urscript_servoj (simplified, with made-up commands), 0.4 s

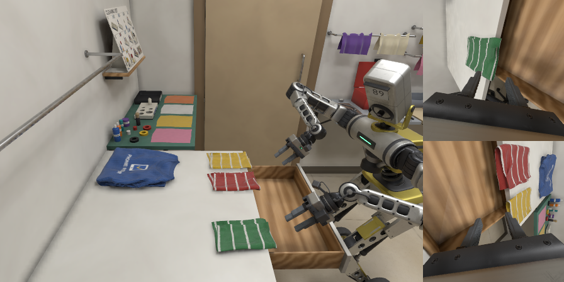R joints 115 30 -112 130 58 -83 22, 444 -101 838, 70 -9 -71, 70 -9 71, 51. L joints 89 70 -89 111 57 -51 -45, 559 300 840, 76 -10 -65, -64 9 -76, 53. Torso joints 218. Base. Camera 960 928 1526, -15 -87 -48, -99 16 2
right: servoj([2.0140, 0.5205, -1.9484, 2.2610, 1.0118, -1.4557, 0.3761])
right: rq_move(137)
left: servoj([1.5579, 1.2176, -1.5455, 1.9357, 0.9972, -0.8955, -0.7812])
left: rq_move(131)
set_torso([0.218])
set_base([0.000, 0.000, 0.0000])

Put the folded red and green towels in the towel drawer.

right: servoj([1.9653, 0.6224, -2.0431, 2.2055, 0.8034, -1.3683, 0.3142])
right: rq_move(128)
left: servoj([1.5004, 1.1826, -1.5559, 1.9016, 0.8821, -0.8223, -0.7113])
left: rq_move(124)
set_base([0.000, 0.000, 0.0001])
